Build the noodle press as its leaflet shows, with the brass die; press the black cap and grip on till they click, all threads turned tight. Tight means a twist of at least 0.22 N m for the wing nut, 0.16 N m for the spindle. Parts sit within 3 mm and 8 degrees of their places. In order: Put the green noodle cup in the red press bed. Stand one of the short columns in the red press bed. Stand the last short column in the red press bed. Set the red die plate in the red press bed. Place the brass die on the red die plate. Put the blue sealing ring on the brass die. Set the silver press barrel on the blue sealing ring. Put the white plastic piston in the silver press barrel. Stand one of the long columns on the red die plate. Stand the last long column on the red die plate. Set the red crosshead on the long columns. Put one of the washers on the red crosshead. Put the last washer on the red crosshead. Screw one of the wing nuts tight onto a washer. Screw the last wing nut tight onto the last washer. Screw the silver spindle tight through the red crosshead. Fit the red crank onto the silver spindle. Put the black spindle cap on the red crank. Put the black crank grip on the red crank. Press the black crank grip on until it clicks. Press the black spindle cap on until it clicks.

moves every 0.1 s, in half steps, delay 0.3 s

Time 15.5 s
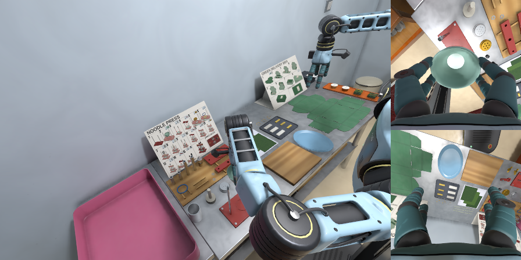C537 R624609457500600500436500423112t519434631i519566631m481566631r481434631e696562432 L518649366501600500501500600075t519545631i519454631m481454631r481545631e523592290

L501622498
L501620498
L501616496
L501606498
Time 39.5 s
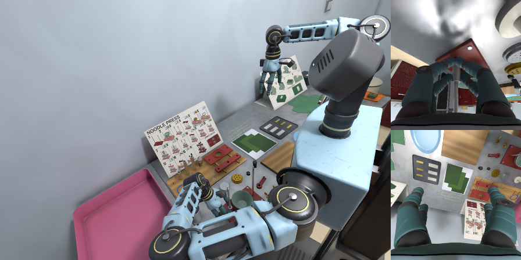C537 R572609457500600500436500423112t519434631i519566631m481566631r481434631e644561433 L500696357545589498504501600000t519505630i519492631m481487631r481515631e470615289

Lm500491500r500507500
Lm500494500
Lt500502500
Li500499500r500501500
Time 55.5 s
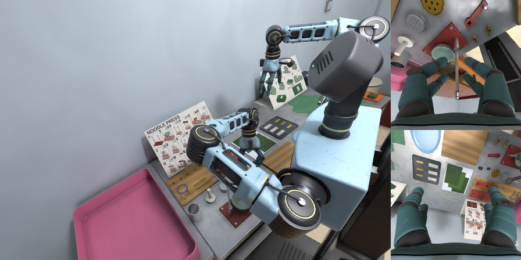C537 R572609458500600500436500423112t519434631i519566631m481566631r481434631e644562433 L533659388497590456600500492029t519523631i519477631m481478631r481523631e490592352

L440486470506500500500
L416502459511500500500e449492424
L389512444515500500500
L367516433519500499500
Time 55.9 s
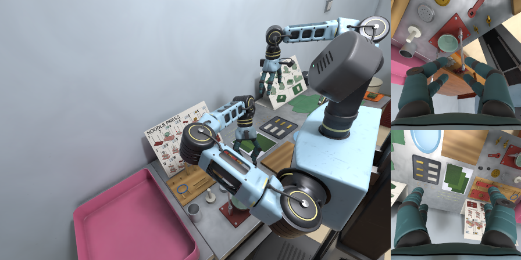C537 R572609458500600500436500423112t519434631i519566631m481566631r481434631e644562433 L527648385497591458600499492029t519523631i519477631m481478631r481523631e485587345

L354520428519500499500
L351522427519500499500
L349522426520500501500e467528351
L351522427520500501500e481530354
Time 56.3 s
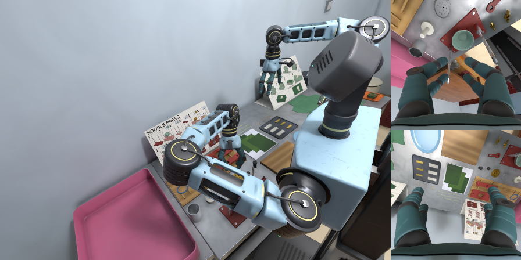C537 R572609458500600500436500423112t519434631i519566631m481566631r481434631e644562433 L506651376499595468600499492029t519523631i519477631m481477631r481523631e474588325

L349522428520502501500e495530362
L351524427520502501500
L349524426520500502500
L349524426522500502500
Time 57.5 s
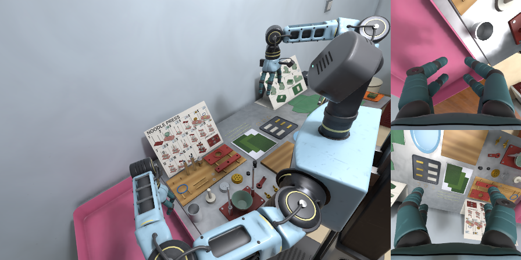C537 R571609457500600500436500423112t519434631i519566631m481566631r481434631e644562433 L439663345501600499600499492029t519523631i519477631m481477631r481523631e474604277

hold
hold
hold
hold
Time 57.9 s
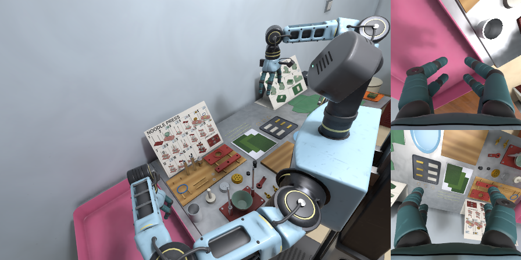C537 R571609457500600500436500423112t519434631i519566631m481566631r481434631e644562433 L438666344500600500600500492029t519523631i519477631m481477631r481523631e474605277

hold
hold
L503498501
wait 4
R505498502501500502500
R510498509500498506500
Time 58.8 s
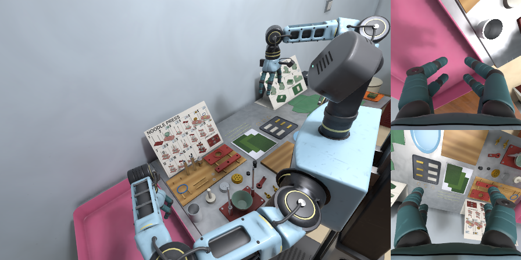C537 R571609457500600500436500423112t519434631i519566631m481566631r481434631e644562433 L438666344500600500600500492029t519523631i519477631m481477631r481523631e474605277

R516498519498496512500
R525500529497492519500e539536510
R531502539495488526500e550552512
R532508545497484534500
R526516548496478538500
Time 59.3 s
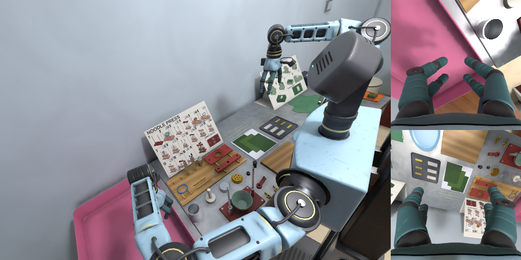C537 R573609460495600499438496422112t519434631i519566631m481566631r481434631e648565434 L438666344500600500600500492029t519523631i519477631m481477631r481523631e474605277

R513528547498470542500
R493538542501458545500e533620545
R468544533506448545500e512630556
R438548517509438544500e484632567 Le499494503
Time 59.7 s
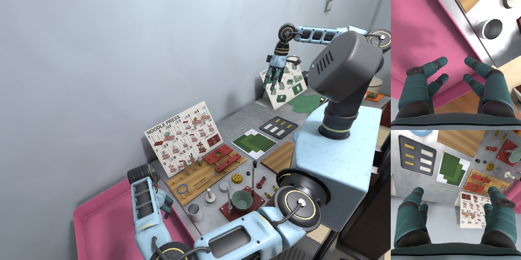C537 R577611468474596494450481415112t519434631i519566631m481566631r481434631e657579437 L438666344500600500600500492029t519523631i519477631m481477631r481523631e474605277

R411558500513432536500e457618574
R398576479514430523500e436598570
R399594459514434507500e426572563 Le500498504
R409604447515438494500
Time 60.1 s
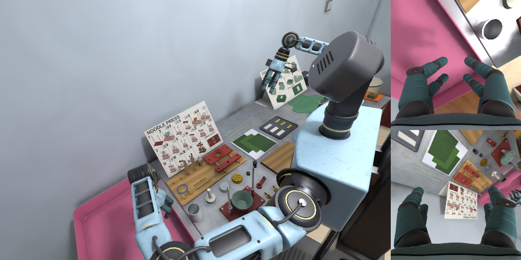C537 R569619472453587485486476404112t519434631i519566631m481566631r481434631e657600447 L438666345500600500600500492029t519523631i519477631m481477631r481523631e474604277

R420604437518440486500e413550551 L501500497
R432598435523440482500e414524544
R443588439528440480500
R456578446532442478500
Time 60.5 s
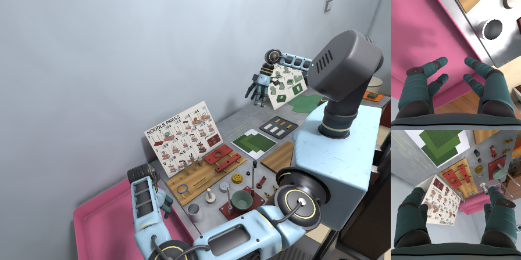C537 R552635465461588475523483404112t519434631i519566631m481566631r481434631e643612457 L438666345500600500600500492029t519523631i519477631m481477631r481523631e474604277

R471572456531446476500
R483562468531450476500
R492552481530456477500
R499540492528464480500e459468510
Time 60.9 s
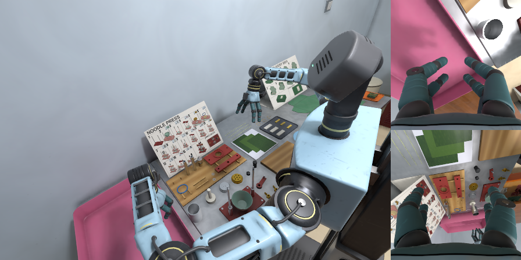C537 R544650455480596480553494416112t519434631i519566631m481566631r481434631e630615463 L438666344500600500600500492029t519523631i519477631m481477631r481523631e474604277

R506530500525472483500e475374502 Le500498504
R508520503521478487500e484372498
R512514508513486490500e491406495
R513508510508494494500
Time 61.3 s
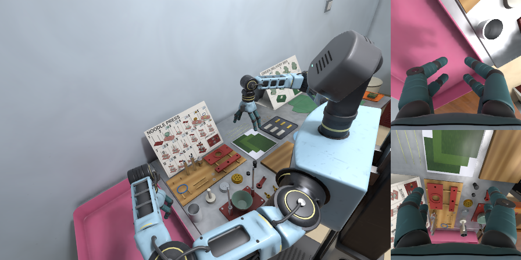C537 R543658453495600494571499430112t519434631i519566631m481566631r481434631e621611465 L438666345500600500600500492029t519523631i519477631m481477631r481523631e474604277

hold
R503500503502500499500
hold
hold
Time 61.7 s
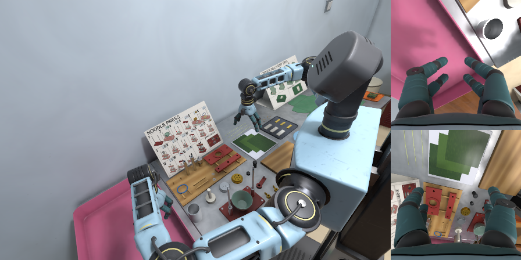C537 R544660454500600500575500434112t519434631i519566631m481566631r481434631e620599464 L438666344500600500600500492029t519523631i519477631m481477631r481523631e474604277

hold
hold
R504500498
hold
hold
R504498498
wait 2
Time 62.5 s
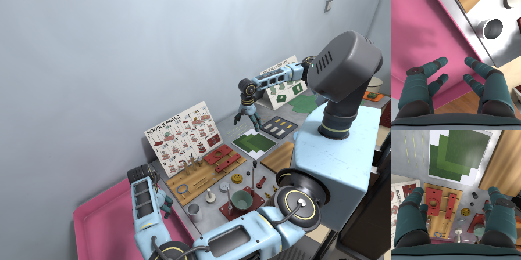C537 R544660454500600500575500434112t519434631i519566631m481566631r481434631e620599464 L438666344500600500600500492029t519523631i519477631m481477631r481523631e474604277

hold
R486510497t500505500i500495500m500495500r500505500
R465524495
R434544492t500505500
R409558490t500503500i500495501m500495501r500505501
R391570486500500500500t500515503i500477504m500477504r500523504
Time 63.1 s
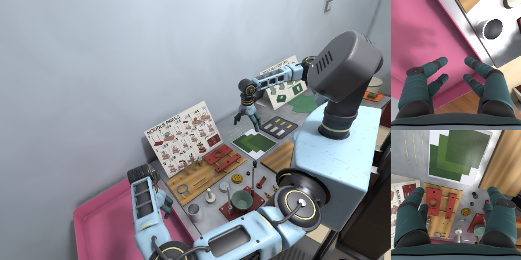C537 R542661454500600500575500434108t519438631i519562631m481562631r481438631e618599464 L438666344500600500600500492029t519523631i519477631m481477631r481523631e474604277

R381576484t500505501i500492502m500492502r500508502
R377580484t500514501i500479501m500479501r500521501
R377580484499500503500t500493498i500511497m500511497r500489497
R382578486i500512497m500512497r500488497
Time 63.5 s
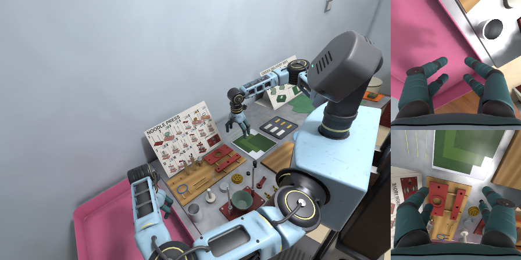C537 R526672453502600499575498434084t519448633i519548634m481548634r481452634e599602464 L438666345500600500600500492029t519523631i519477631m481477631r481523631e474604277

R393574487t500490498
R420570489501500502500
R451564492
R477552496
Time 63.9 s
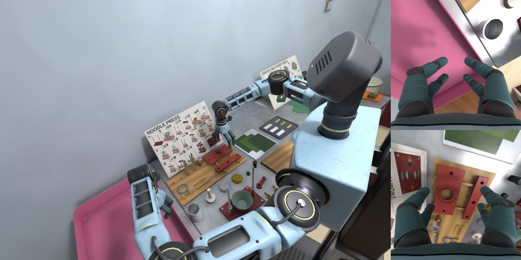C537 R506685450502600498575497434098t519442631i519556632m481556632r481444632e579610457 L438666344500600500600500492029t519523631i519477631m481477631r481523631e474604277

R493536499
R500520500
R502510499
hold
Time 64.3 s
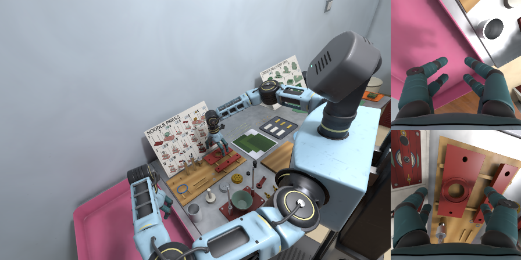C537 R499695449502600498575497434101t519441631i519559631m481559631r481441631e571616452 L438666344500600500600500492029t519523631i519477631m481477631r481523631e474604277

hold
hold
R505516502
R506532504
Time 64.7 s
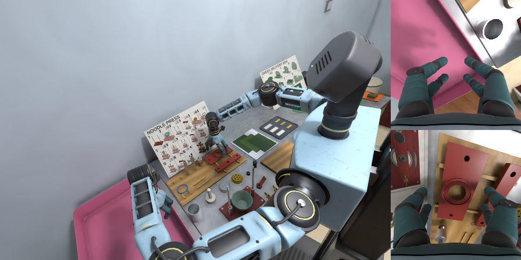C537 R499696449501600499575498434101t519441631i519559631m481559631r481441631e571616451 L438666344500600500600500492029t519523631i519477631m481477631r481523631e474604277

R503540503
R503536501
hold
R504510500
hold
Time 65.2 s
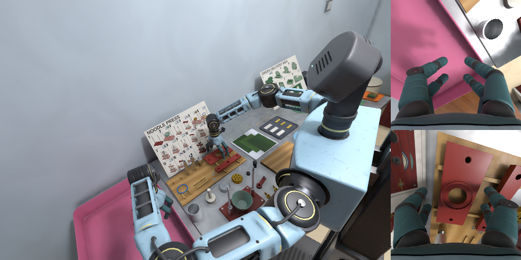C537 R499701450502600499575498434102t519441631i519559631m481559631r481441631e570619450 L438666344500600500600500492029t519523631i519477631m481477631r481523631e474604277

Rt500505500i500496500m500496500r500504500
hold
Rt500505500i500496500m500496500r500504500
Rt500505500i500496500m500496500r500504500
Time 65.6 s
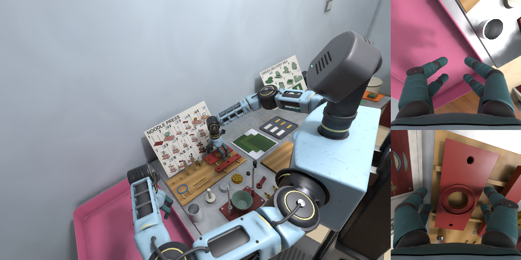C537 R499703450501600499575498434101t519441631i519559631m481559631r481441631e570620450 L438666344500600500600500492029t519523631i519477631m481477631r481523631e474604277

R502498499t500505500i500496500m500496500r500504500
Rt500505500i500496500m500496500r500504500
Rt500505500i500501500m500496500r500504500
Rt500505500m500496500r500504500
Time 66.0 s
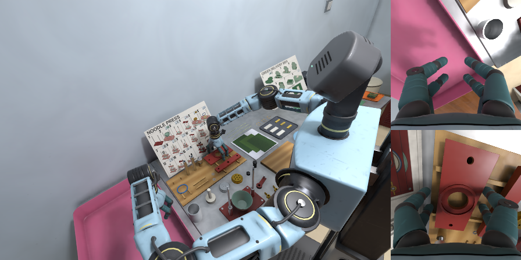C537 R499703450501600499575498434090t519448631i519554631m481553631r481447631e570620450 L438666344500600500600500492029t519523631i519477631m481477631r481523631e474604277

Rt500505500m500496500r500504500
Rt500505500m500496500r500504500
Rt500505500m500496500r500504500
Rt500505500m500496500r500504500
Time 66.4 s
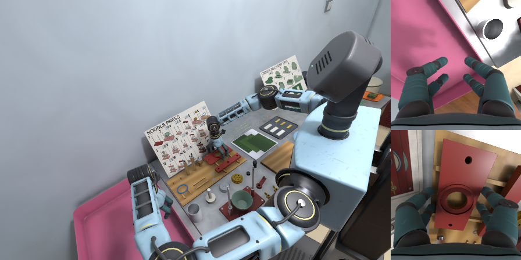C537 R499703450501600499575498434083t519455631i519554631m481549631r481451631e570620450 L438666344500600500600500492029t519523631i519477631m481477631r481523631e474604277

Rt500505500m500496500r500499500
Rt500505500m500496500
Rt500505500m500501500
Rt500501500i500498500m500498500r500503500
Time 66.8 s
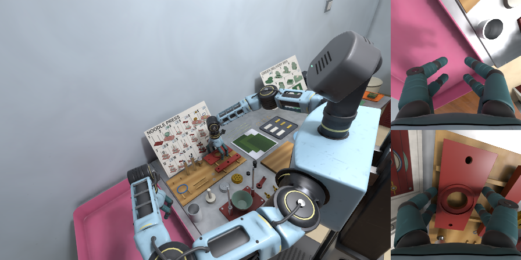C537 R499703450501600499575498434078t519461631i519554631m481545631r481454631e570620450 L438666344500600500600500492029t519523631i519477631m481477631r481523631e474604277

Rt500501500i500497500m500496500r500504500
Rt500501500i500496501m500495500r500505500
Rt500502500r500503500
hold
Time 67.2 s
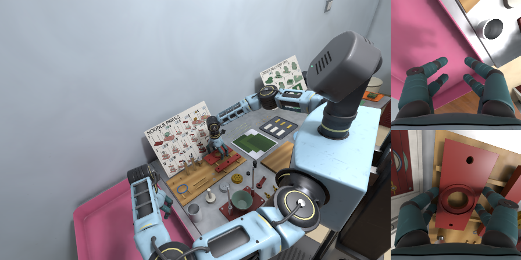C537 R499703450501600499575498434074t519463631i519553631m481544631r481454631e570620450 L438666344500600500600500492029t519523631i519477631m481477631r481523631e474604277

Ri500498500
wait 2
Rt500510499i500485501m500484499r500515500
Rt500521495i500466498m500466494r500533495
Rt500532490i500449491m500450484r500549486
Rt500533489i500447489m500449482r500550484
hold
Rm500448482
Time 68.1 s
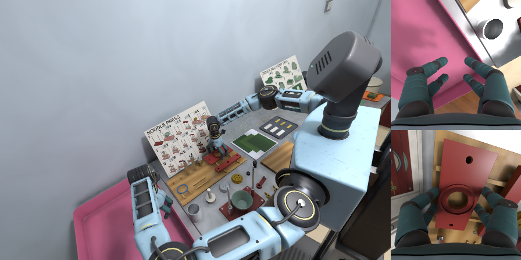C537 R499703450501600499575498434070t519465631i519551631m481543631r481457631e570620450 L438666344500600500600500492029t519523631i519477631m481477631r481523631e474604277

Rr500548485
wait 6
R503484501
R505468502
R516440508e518462518
R531420518
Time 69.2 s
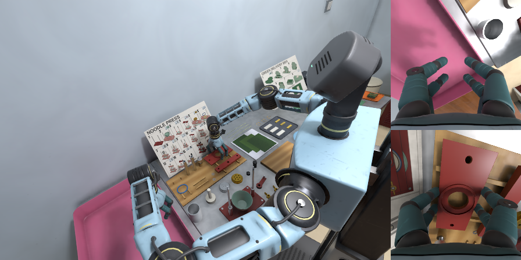C537 R499703450502600499575498434069t519466630i519550632m481543631r481458631e570620450 L438667344500600500600500492029t519523631i519477631m481477631r481523631e474604277

R543410526
R549416530
R540442525
R526472515
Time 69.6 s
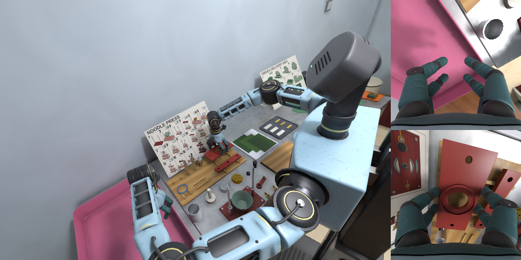C537 R502692452501600499575499434069t519466630i519550632m481543631r481458631e575613455 L438667344500600500600500492029t519523631i519477631m481477631r481523631e474604277

hold
hold
hold
R504498498
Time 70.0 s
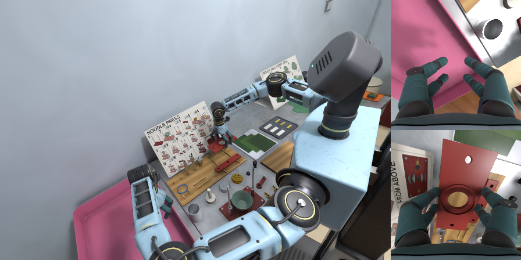C537 R507685455501600499575498434069t519466630i519550632m481543631r481458631e581609458 L438666344500600500600500492029t519523631i519477631m481477631r481523631e474604277

hold
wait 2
B500501499
B497508490
B493521473
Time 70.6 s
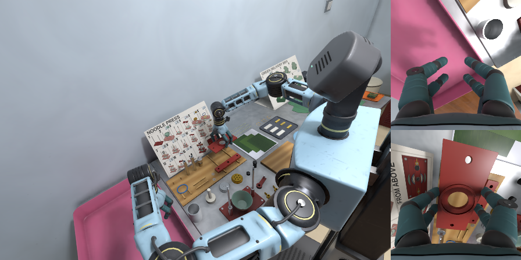C537 R507685455501600499575498434069t519466630i519550632m481543631r481458631e581609458 L438666344500600500600500492029t519523631i519477631m481477631r481523631e474604277

B490535454
B488545441
B486549436
B487547439
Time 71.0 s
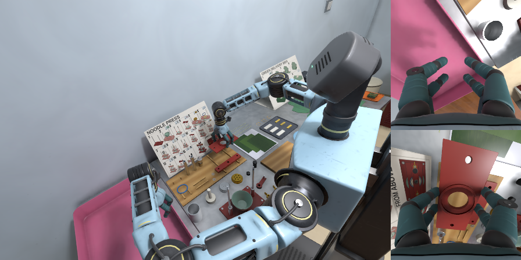C537 R512686455501600498572498431069t519466630i519550632m481543631r481458631e586609451 L437666348500600500599500487029t519523631i519477631m481477631r481523631e467604277

B489538450
B493525467
B497511486
hold
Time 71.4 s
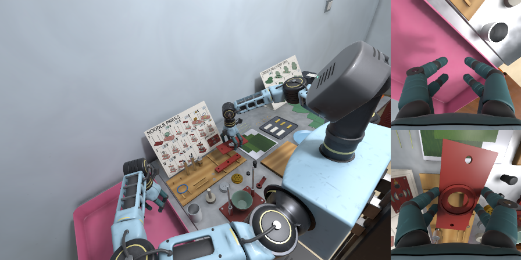C537 R523685447501600499559498419069t519466630i519550632m481543631r481458631e596609432 L431666354500600500595500470029t519523631i519477631m481477631r481523631e450604282

hold
hold
hold
hold
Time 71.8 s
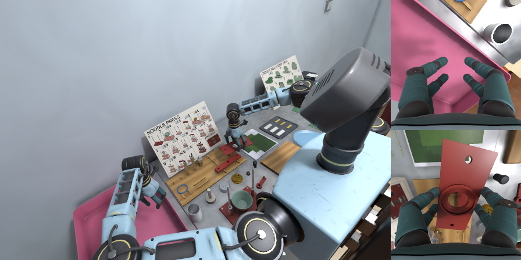C537 R526686446501600498555498417069t519466630i519550632m481543631r481458631e597609429 L430666357500600500594500466029t519523631i519477631m481477631r481523631e447604283

hold
R503498500
hold
hold
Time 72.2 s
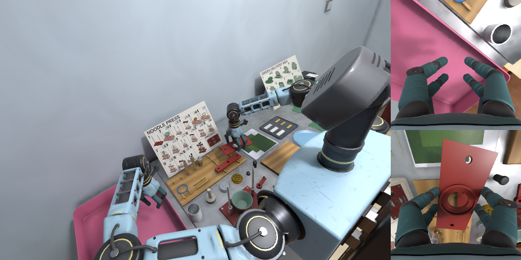C537 R526685446501600499555498417069t519466630i519550632m481543631r481458631e597609429 L430666357500600500594500466029t519523631i519477631m481477631r481523631e447604282

hold
R503494498
R502478496
R501460489
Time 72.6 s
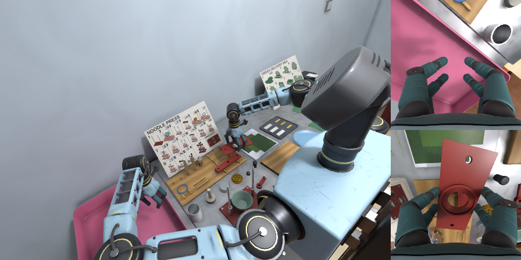C537 R526686446501600498555498417069t519466630i519550632m481543631r481458631e597609429 L430666357500600500594500466029t519523631i519477631m481477631r481523631e447604282

R500444467500498500500
R498438441500494500500
R495432408500492500500
R491426383500490500500
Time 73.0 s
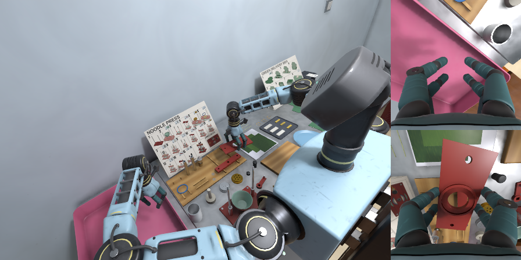C537 R526681444501600499556498417069t519466630i519550632m481543631r481458631e598607429 L430667357500600500594500466029t519523631i519477631m481477631r481523631e447604282

R490422369500490500500
R489420364499488498500
R491420363497488500500
R491420363497488500500
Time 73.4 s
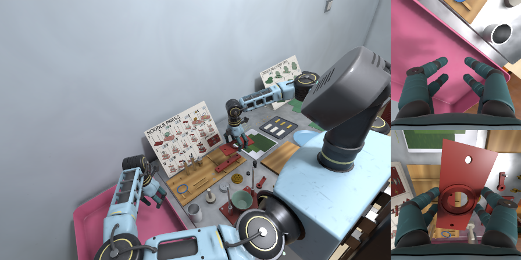C537 R524669427501600499560499420069t519466630i519550632m481543631r481458631e599601429 L430666357500600500594500466029t519523631i519477631m481477631r481523631e447604282

R490422362497488500500e459454479
R491424360499488498500
R491430356499488498500
R491436356499488498500
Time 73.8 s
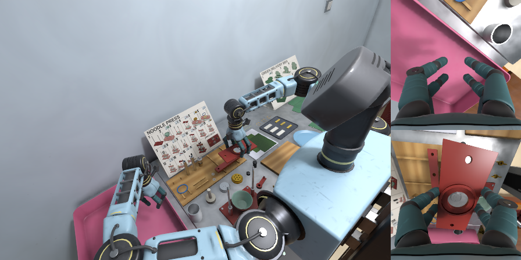C537 R522656405501600499565499424069t519466630i519550632m481543631r481458631e595594426 L430666357500600500594500466029t519523631i519477631m481477631r481523631e447604282

R490452362497488500500
R491472373498488501500
R496498402498490501500
R499520433
